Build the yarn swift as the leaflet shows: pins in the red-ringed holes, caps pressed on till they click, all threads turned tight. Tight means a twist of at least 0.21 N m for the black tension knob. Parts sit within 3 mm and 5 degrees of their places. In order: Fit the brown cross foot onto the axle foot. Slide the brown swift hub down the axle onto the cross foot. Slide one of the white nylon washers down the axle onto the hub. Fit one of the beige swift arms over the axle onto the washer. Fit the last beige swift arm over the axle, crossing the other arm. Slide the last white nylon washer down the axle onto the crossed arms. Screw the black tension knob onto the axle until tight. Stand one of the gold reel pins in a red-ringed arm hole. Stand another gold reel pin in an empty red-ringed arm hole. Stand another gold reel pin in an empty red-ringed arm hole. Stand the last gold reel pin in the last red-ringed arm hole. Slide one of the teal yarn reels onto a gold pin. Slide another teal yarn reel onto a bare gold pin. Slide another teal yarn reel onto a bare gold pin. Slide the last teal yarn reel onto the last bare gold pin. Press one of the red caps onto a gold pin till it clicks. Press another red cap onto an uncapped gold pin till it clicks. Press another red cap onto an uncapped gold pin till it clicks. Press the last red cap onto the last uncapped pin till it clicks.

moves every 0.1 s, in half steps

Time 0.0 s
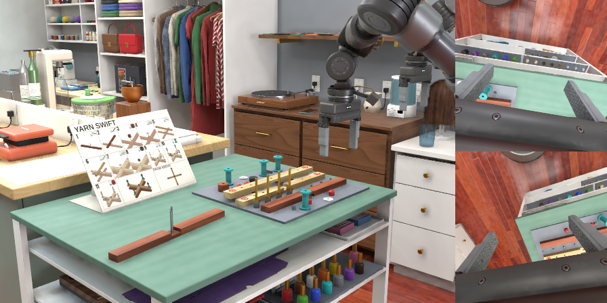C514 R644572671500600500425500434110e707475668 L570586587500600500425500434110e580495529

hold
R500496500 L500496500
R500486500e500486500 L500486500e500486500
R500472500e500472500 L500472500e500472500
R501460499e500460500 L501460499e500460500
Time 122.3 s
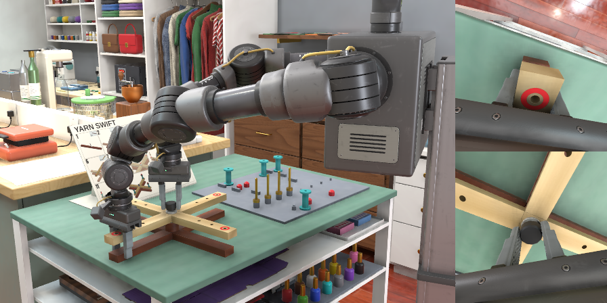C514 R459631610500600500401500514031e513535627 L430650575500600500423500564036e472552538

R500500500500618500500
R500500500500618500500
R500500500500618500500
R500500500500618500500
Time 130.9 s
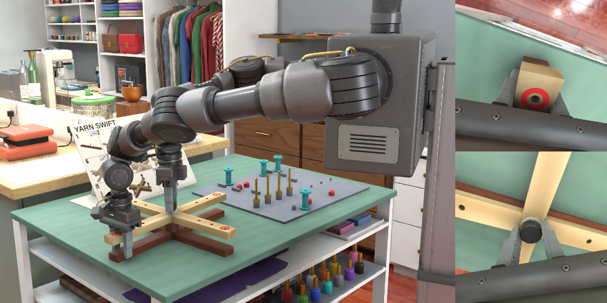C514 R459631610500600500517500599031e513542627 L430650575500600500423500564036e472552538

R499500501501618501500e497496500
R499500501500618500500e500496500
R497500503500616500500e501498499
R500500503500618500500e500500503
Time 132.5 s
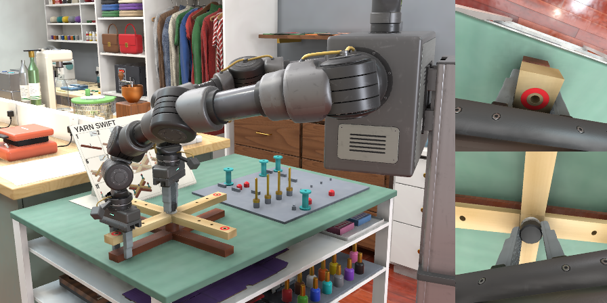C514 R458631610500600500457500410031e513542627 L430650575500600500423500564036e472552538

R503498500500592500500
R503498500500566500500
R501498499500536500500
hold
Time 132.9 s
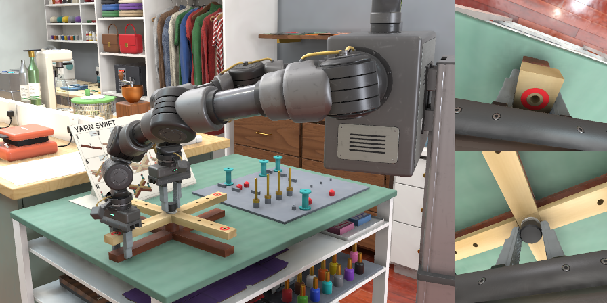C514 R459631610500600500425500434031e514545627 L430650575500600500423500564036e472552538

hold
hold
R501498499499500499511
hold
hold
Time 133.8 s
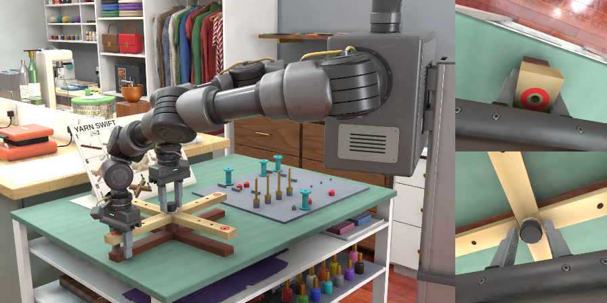C514 R459631610500600500429500429042e514544627 L430650575500600500423500564036e472552538

R500498500500404500500
R500498500500388500500e497474503
R500498500500382500500
R500500500500382500500
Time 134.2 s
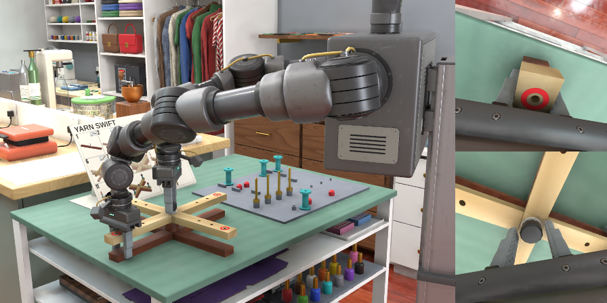C514 R459631610500600500500500400042e513540627 L430650575500600500423500564036e472552538

R500500500500384500500
R500500500500382500500
R501500499500380500500
R500498500499382501500e499484504
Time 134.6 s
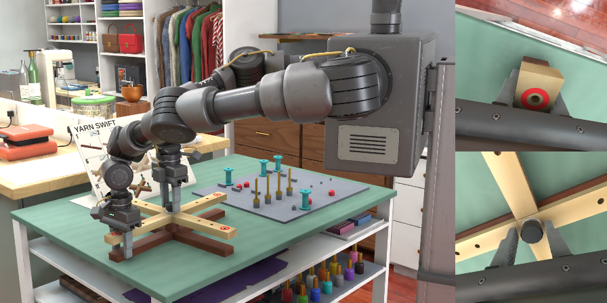C514 R459631610500600500573500432042e513536626 L430650575500600500423500564036e472552538

R500500500500382500500e500492500
R500500500500384500500e500498500
R500500500500382500500e503502500
R499498501500382500500e501500501
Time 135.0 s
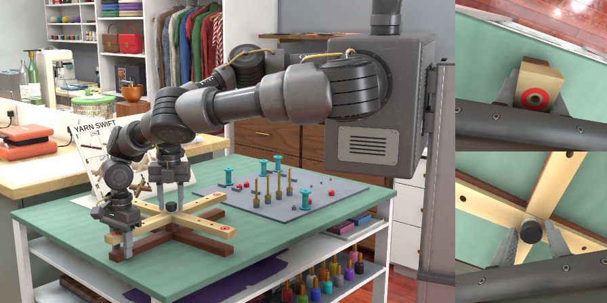C514 R459631610500600500600500507042e513535627 L430650575500600500423500564036e471552537

R501500501500380500500e501502501
R501500499500380500500
R499498499500384500500e501498499
R501502499500382500500e500504500
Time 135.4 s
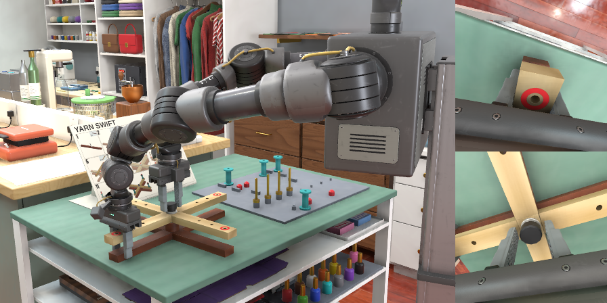C514 R459631610500600500562500578042e513534626 L430650575500600500423500564036e472552538

R500500500500382500500e501504501
R499498501500382500500e500498500
R500500500500380500500e500502500
R500500500500380500500e501500501
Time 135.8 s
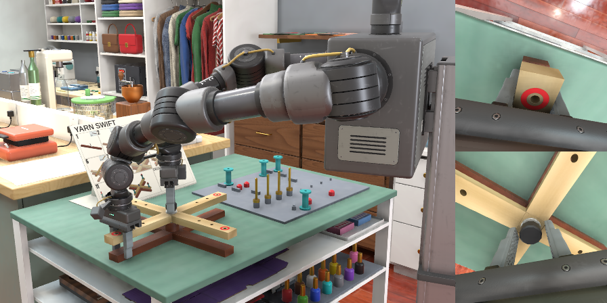C514 R459631610500600500484500599042e513535627 L430650575500600500423500564036e471552537

R500498500500382500500e499502501
R501502499500382500500
R500500500500382500500e499500501
R500500500500382500500e500502503
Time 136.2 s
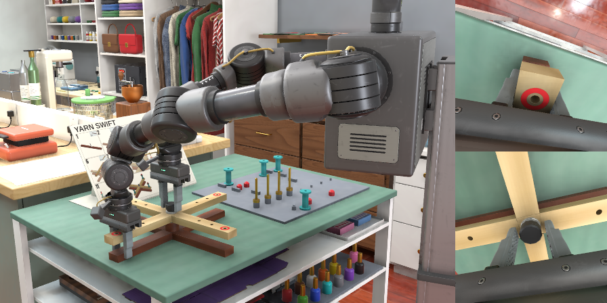C514 R459631610500600500423500564042e513534627 L430650575500600500423500564036e472552538

R500500500499382499500
R500500500500394500500e497486497
R500498500500420500500
R501500499500450500500
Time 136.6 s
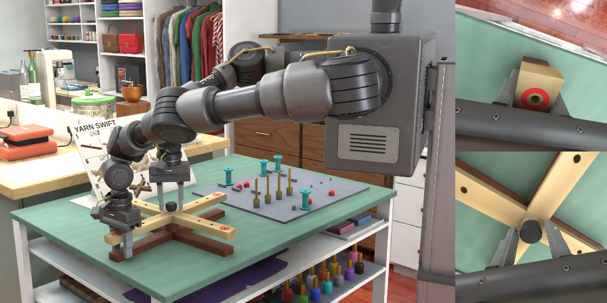C514 R459631610500600500401500486042e513533626 L430650575500600500423500564036e472552538

hold
R500500500500494500500
hold
R500500500500500500460
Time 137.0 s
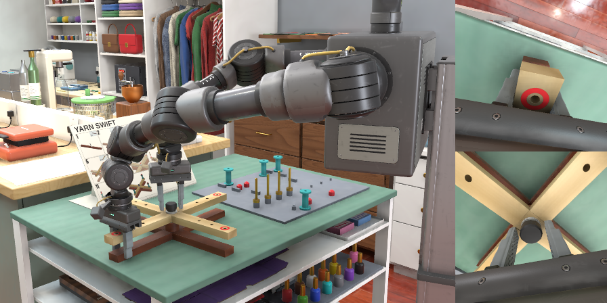C514 R459631610500600500403500476042e513532626 L430650575500600500423500564036e472552538

R500500500500502500460
R500500500500502500460
R500500500500500500461
hold
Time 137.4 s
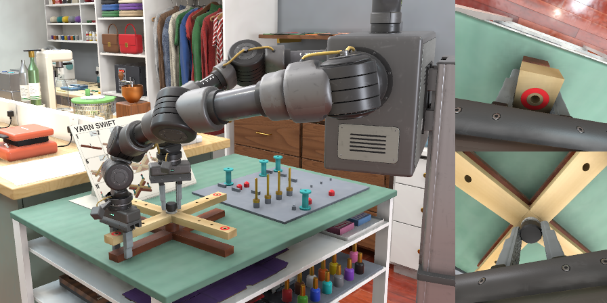C514 R459631610500600500403500477030e513532626 L430650575500600500423500564036e472552538

hold
R500500500500514500500
R500500500500538500500
R500500500500568500500
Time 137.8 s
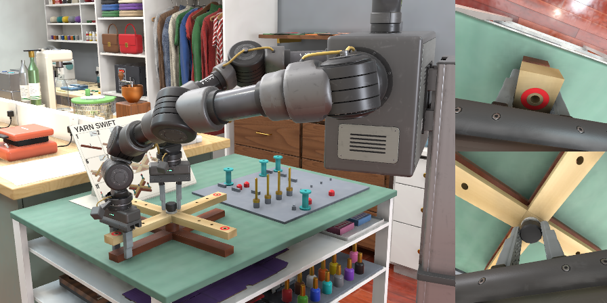C514 R459631610500600500400500493030e513533626 L430650575500600500423500564036e472552538

R499500499500596500500
R499500499500612500500
R499498499500618500500
R499498499500618500500
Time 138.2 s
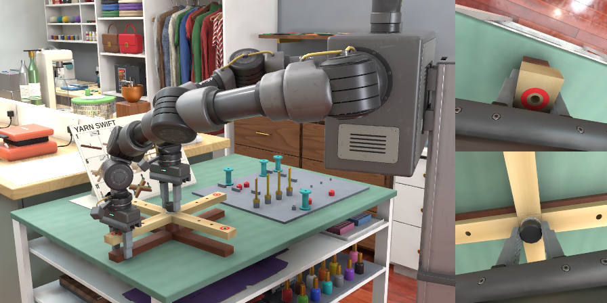C514 R459631610500600500424500565030e513538627 L430650575500600500423500564036e472552538

R499498499499618501500
R500498500499618501500
R500498500500618500500e503512500
R500498500500618500500e499500499
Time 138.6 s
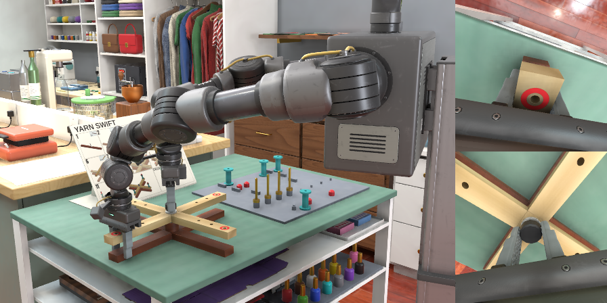C514 R459631610500600500486500599030e513542627 L430650575500600500423500564036e472552538

R500498500500618500500
R499498501501618501500e501500501
R499498501500620500500e500494500
R499498501500618500500e500494500
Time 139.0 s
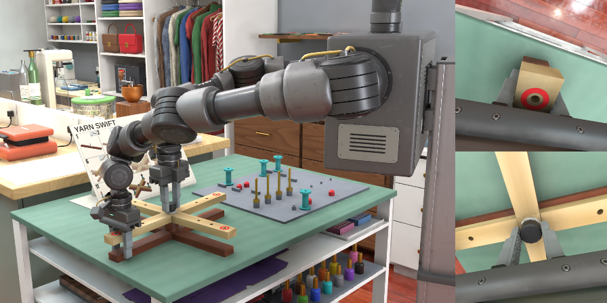C514 R459631610500600500571500570030e513542627 L430650575500600500423500564036e472552538

R500498503501616501500e501500504
R500498503501618501500e500498503
R500498503500620500500e501498501
R500498503500618500500e501496501
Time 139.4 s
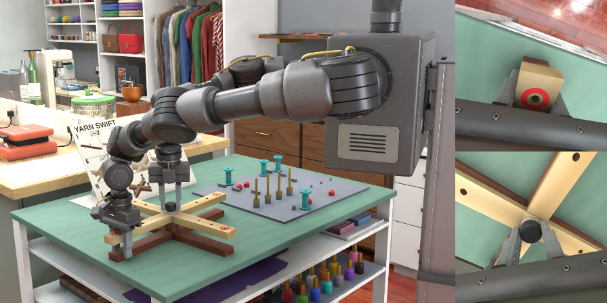C514 R459631610500600500600500496030e513542627 L430650575500600500423500564036e472552538

R500498503500620500500e503500503
R503498503500620500500e500500506
R503498503500618500500e500498506
R503498503500618500500e499498504
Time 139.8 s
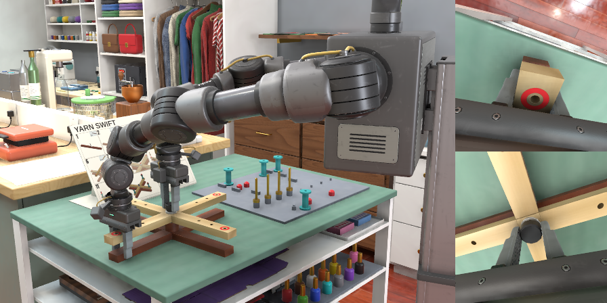C514 R458631610500600500564500423030e513542627 L430650575500600500423500564036e472552538

R503498503500616500500e500498503
R503498503500618500500e500498503
R503498503500618500500e500498503
R503498500500618500500
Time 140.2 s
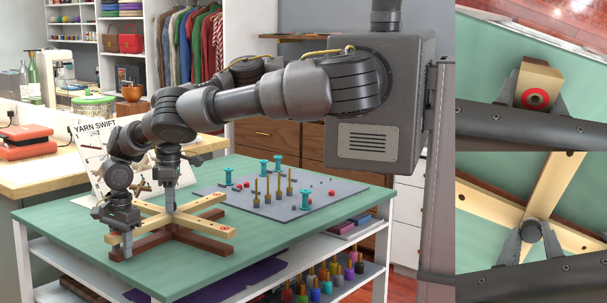C514 R458631610500600500487500401030e513542627 L430650575500600500423500564036e472552538

R503498500500618500500
R503498500500604500500
R503498500499580499500
R503498500499550499500
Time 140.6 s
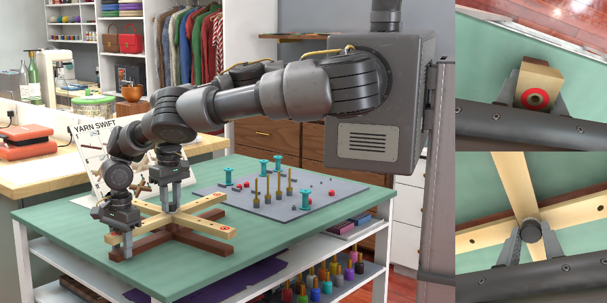C514 R459631610500600500432500427030e514545627 L430650575500600500423500564036e472552538

R501496499500522500500
hold
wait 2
R501496499500500500512
hold
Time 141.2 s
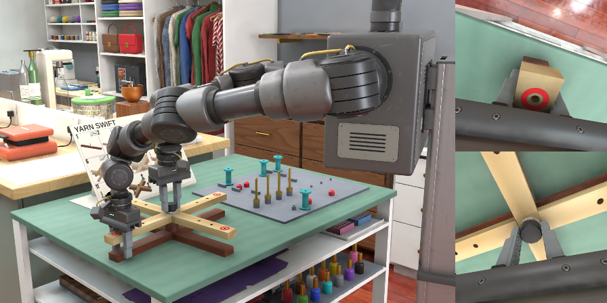C514 R459631610500600500425500434030e514546627 L430650575500600500423500564036e472552538

hold
hold
R500502500500486500500
R500502500500462500500e496490501
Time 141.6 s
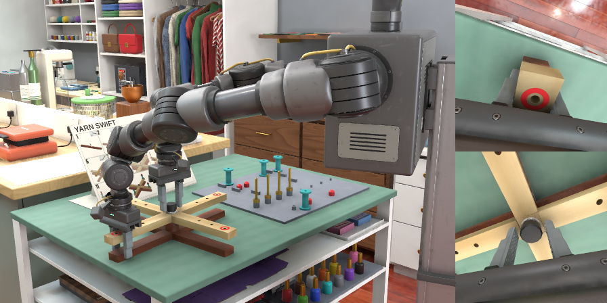C514 R459631610500600500427500432042e514545627 L430650575500600500423500564036e472552538

R500500500500432500500
R500498500500406500500
R500498500500390500500
R500500500500384500500
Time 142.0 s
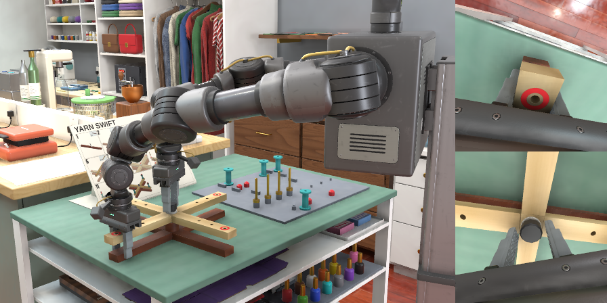C514 R459631610500600500478500403042e514542627 L430650575500600500423500564036e472552538

R500500500500382500500e497474500
R500500500500382500500
R501500499500382500500
R501500499500384500500
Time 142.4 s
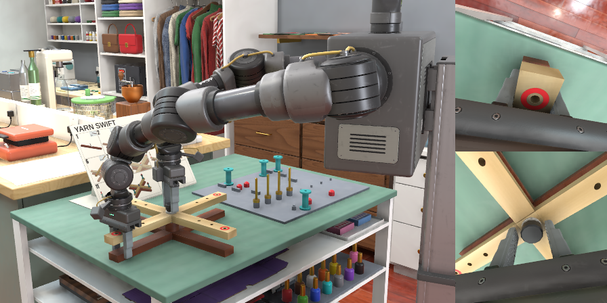C514 R459631610500600500557500418042e513537627 L430650575500600500423500564036e472552538

R500498500500382500500
R500498500500382500500e497490497
R500498500500384500500e503500500
R500500500500384500500e500504500
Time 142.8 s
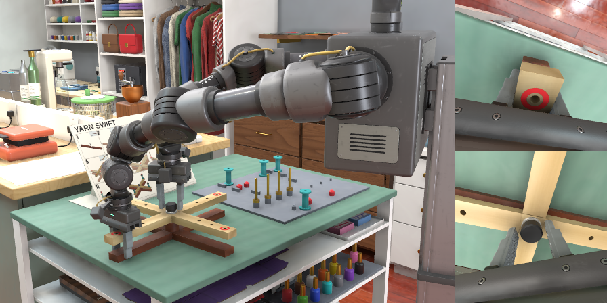C514 R459631610500600500599500486042e513535627 L430650575500600500423500564036e472552538

R501500501500384500500e499502501
R500500500500384500500e500500500
R500500500500382500500e500500500
R500500500500382500500e500502500
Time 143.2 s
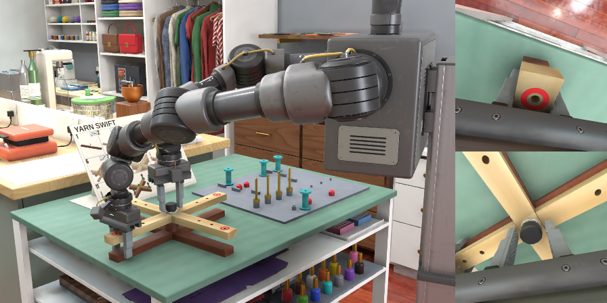C514 R459631610500600500578500563042e513535627 L430650575500600500423500564036e471552537

R500498500499382501500e500500506
R500500500499384501500e500496503
R500500500500382500500e500498497
R501500499500382500500e499502499
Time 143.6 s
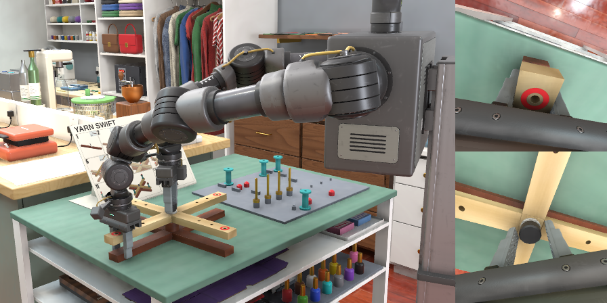C514 R459631610500600500507500600042e513535627 L430650575500600500423500564036e472552538

R499498499500382500500e501504499
R500500500500382500500e500498497
R503502500500384500500e500500500
R500500500500384500500e500500500
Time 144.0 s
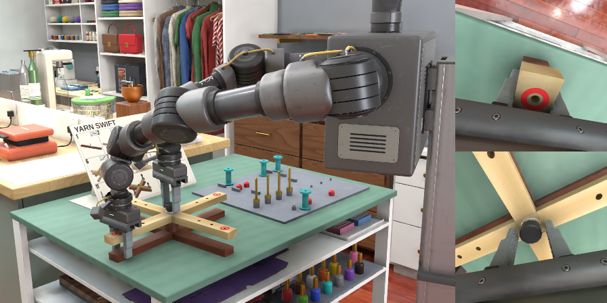C514 R459631610500600500432500573042e513535626 L430650575500600500423500564036e472552538

R500498500500382500500e499502501
R500498500500382500500e501502501
R500500500500396500500
R500502500500420500500
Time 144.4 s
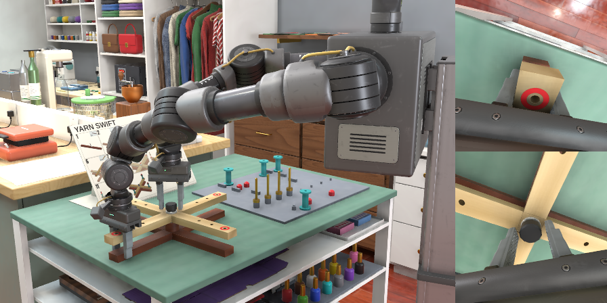C514 R459631610500600500400500502042e513535627 L430650575500600500423500564036e472552538

R500498500500450500500
R500498500500476500500
R501500499
hold
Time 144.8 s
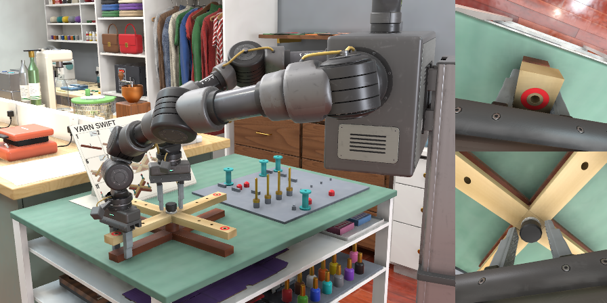C514 R459631610500600500402500479042e513533626 L430650575500600500423500564036e472552538

R500500500500502500460
R500500500500502500460
R500500500500500500460
R500500500500500500461
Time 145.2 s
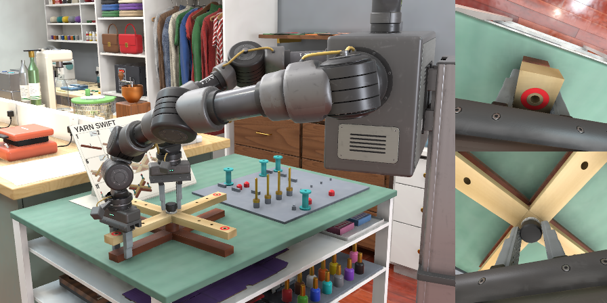C514 R459631610500600500402500480032e513533626 L430650575500600500423500564036e472552538

hold
hold
R500500500500512500500
R500500500500534500500
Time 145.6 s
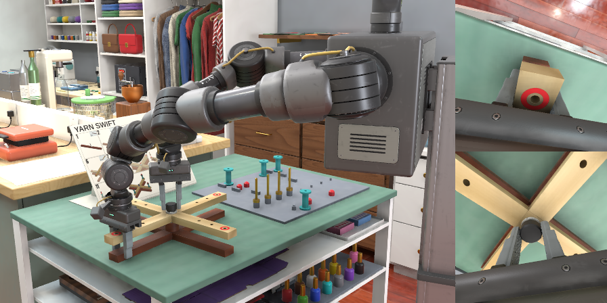C514 R459631610500600500401500485031e513533626 L430650575500600500423500564036e472552538

R500500500500562500500
R500500500500586500500
R499500499500600500500
R499500499500606500500
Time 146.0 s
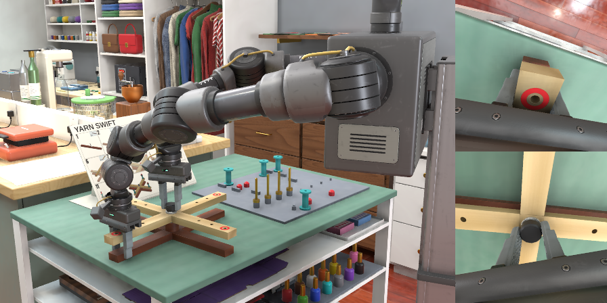C514 R459631610501600500410500544031e513537627 L430650575500600500423500564036e472552538

R499500499500608500500
R499500499499608501500
R500500500500606503500
R500500500501606501500e503510503
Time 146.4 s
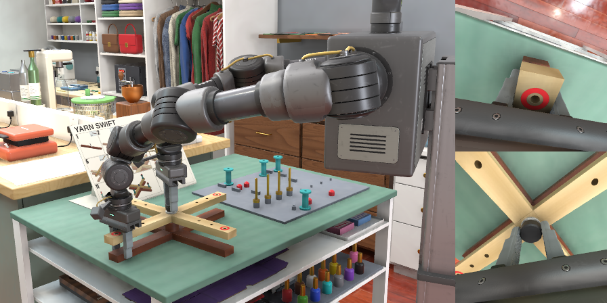C514 R459631610500600500464500593031e513541628 L430650575500600500423500564036e472552538

R499500501500608500500e501504499
R499500501500608500500e499498499
R499500501500608500500
R499500501501608501500e497500500
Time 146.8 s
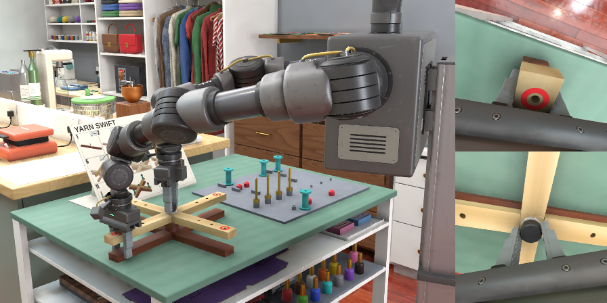C514 R459631610500600500538500592031e513542627 L430650575500600500423500564036e472552538

R499498501501606501500e499498501
R499498501501606501500e499492501
R499498501500608500500
R500498503500608500500e499500501
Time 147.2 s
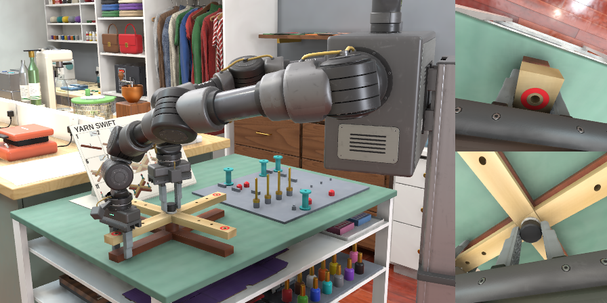C514 R459631610500600500591500542031e513542627 L430650575500600500423500564036e472552538

R500498503500596500500e499498501
R500498503501574501500
R500498503501546501500
R500498503500520500500
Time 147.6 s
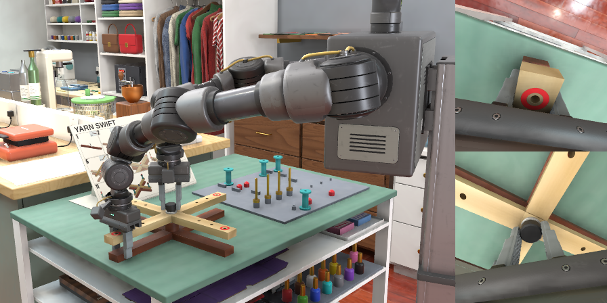C514 R459631610500600500600500498031e514542627 L430650575500600500423500564036e472552538

R500498503500506500500
hold
hold
R500498503500520500500e499488501
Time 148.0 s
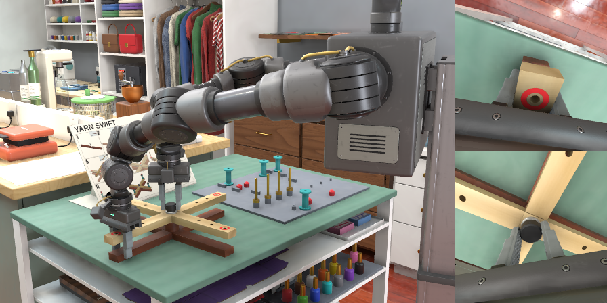C514 R459631610500600500600500495031e514543627 L430650575500600500423500564036e472552538

R500498503500544500500
R501498501501570501500e500496506
R501498501503588500500e500498500
R501498501500598500500
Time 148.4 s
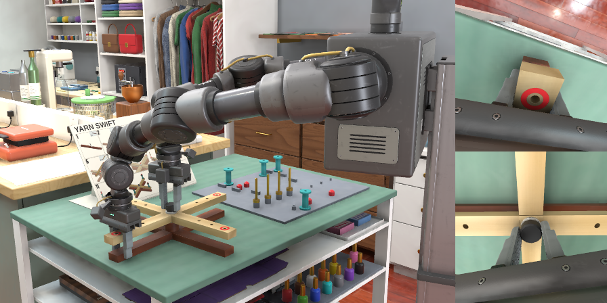C514 R459631610500600500585500447031e513542627 L430650575500600500423500564036e472552538

R501498501500596500500e500498500
R501498501500580500500
R501498501500558500500
R501498501500530500500e499498501
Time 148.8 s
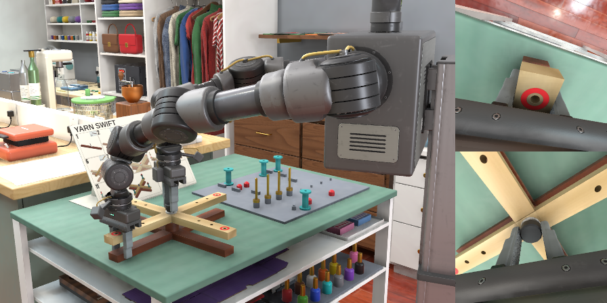C514 R458631610500600500549500413031e514542627 L430650575500600500423500564036e472552538

R501498501500512500500
hold
hold
R501498501501520499500
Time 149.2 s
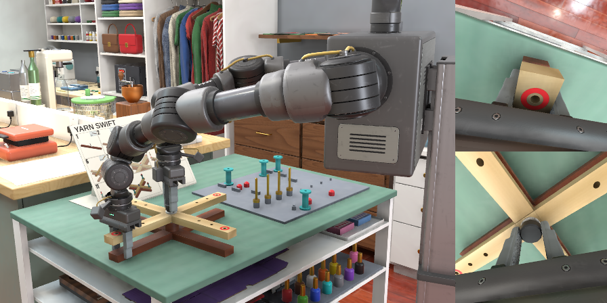C514 R458631610500600500546500411031e514542628 L430650575500600500423500564036e472552538

R501498501501544499500e500498494
R501498501500570500500
R501498501500588500500e499494501
R501498501500598500500
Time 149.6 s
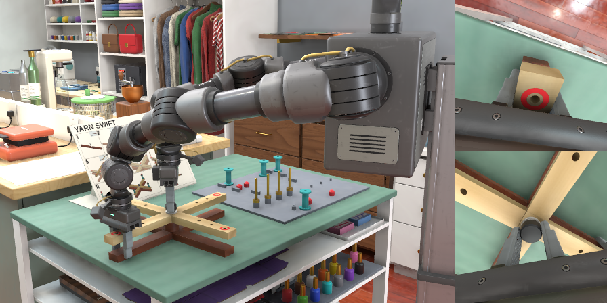C514 R458631610500600500497500400031e513542627 L430650575500600500423500564036e472552538

R503498500500598500500e497502500
R503498500500580500500
R501498501500556500500
R501498501500532500500
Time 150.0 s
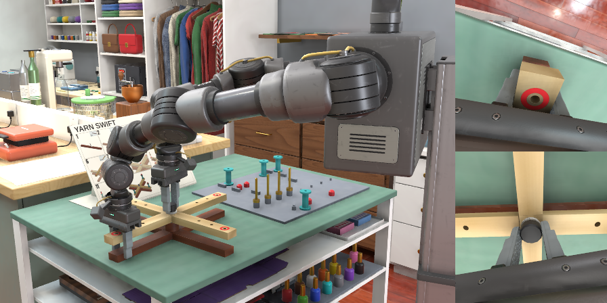C514 R459631610500600500450500414031e514543627 L430650575500600500423500564036e472552538

hold
hold
hold
R500498500500500500511
hold
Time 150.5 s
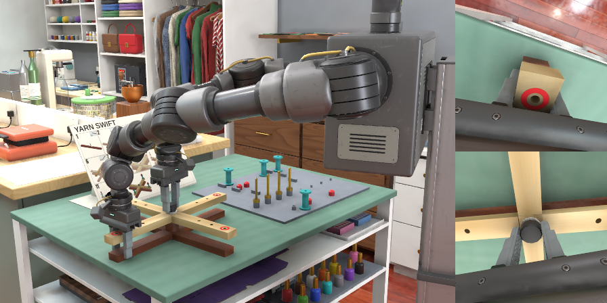C514 R459631610500600500447500415031e514543627 L430650575500600500423500564036e472552538

hold
hold
R501500499500486500500
R501500499500464500500
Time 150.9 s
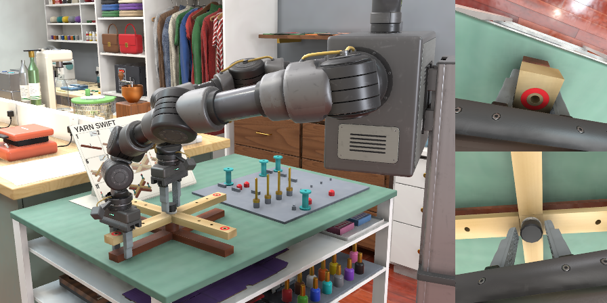C514 R459631610500600500453500412042e514543627 L430650575500600500423500564036e472552538

R500500500500436500500
R500500500500410500500
R500500500500394500500
R501498499500388500500e496472501
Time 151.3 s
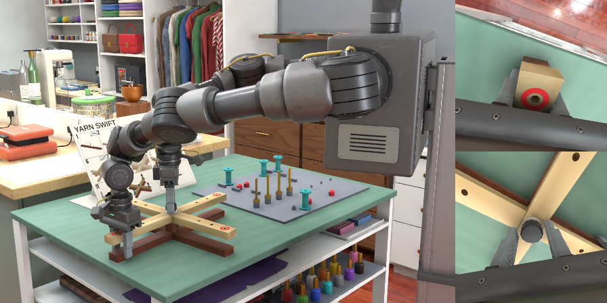C514 R459631610500600500514500401042e513541627 L430650575500600500423500564036e472552538

R501500499500388500500
R500498500500388500500
R500500500500390500500
R500498500500388500500e499490499
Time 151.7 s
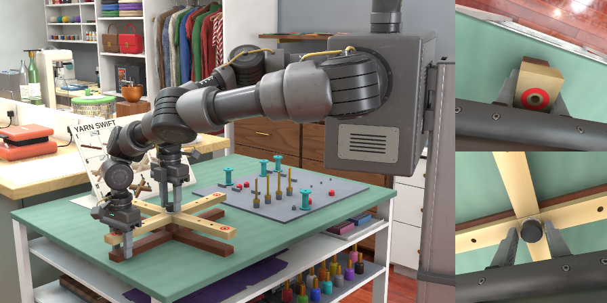C514 R459631610500600500580500440042e513535627 L430650575500600500423500564036e472552538

R500500500500388500500
R500500500500388500500e500502500
R500500500500400500500
R500500500500424500500
